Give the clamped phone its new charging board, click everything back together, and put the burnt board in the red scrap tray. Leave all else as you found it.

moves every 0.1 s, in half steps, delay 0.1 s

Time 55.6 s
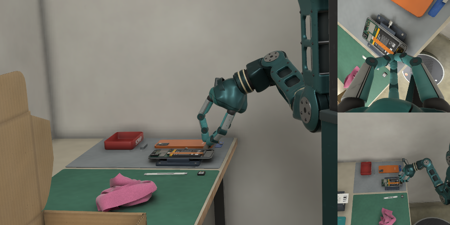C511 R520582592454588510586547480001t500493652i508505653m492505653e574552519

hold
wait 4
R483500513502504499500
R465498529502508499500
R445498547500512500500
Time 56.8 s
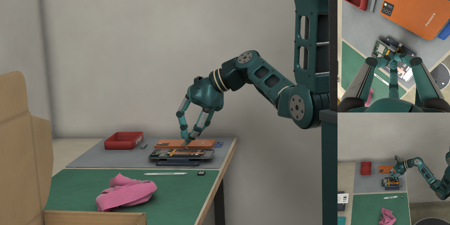C511 R503581606457589516583546469000t500493652i508505653m492505653e568552535

R417496567502518501500
R417496567501520502500
R415498568500520500500
R415498568502518499500
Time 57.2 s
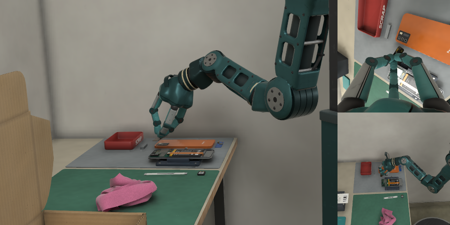C511 R485581621459589521578546458001t500493652i508505653m492505653e557548549

R417498567502518501500
R419498567501518502500
R424498561500518500500
R443502548502514499500
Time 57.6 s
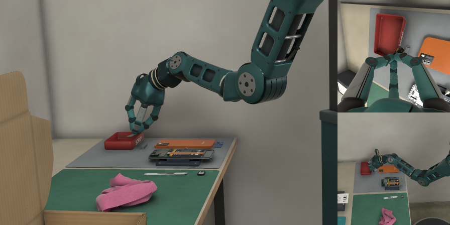C511 R468581635462589526572546449001t500493652i508505653m492505653e543538561

R463508529502508501500
R485508515
R497502505
hold
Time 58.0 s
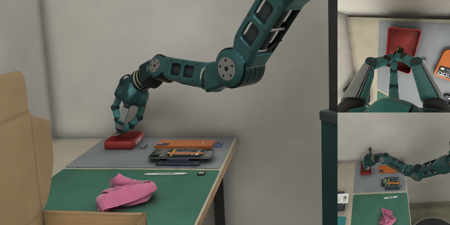C511 R461582641463588529569547445001t500493652i508505653m492505653e538534565

hold
hold
R498518501
R498534501499500498500
